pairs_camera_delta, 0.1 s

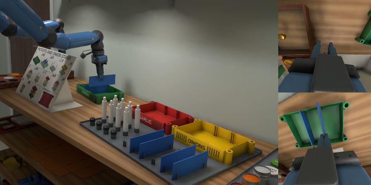R -219 -93 1752, 6 94 34, 57 25 -78, 3. L -496 -219 2012, 6 94 34, 56 25 -79, 28. Base. Camera 527, 6 -96 -27

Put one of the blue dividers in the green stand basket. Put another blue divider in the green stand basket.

R: position x=+1 y=+15 z=+2 rotation rx=+1.7 ry=+0.6 rz=-1.7 grip=-3 | L: position x=+0 y=-1 z=+0 | base forward=+0 left=+0 turn_left=+0.0
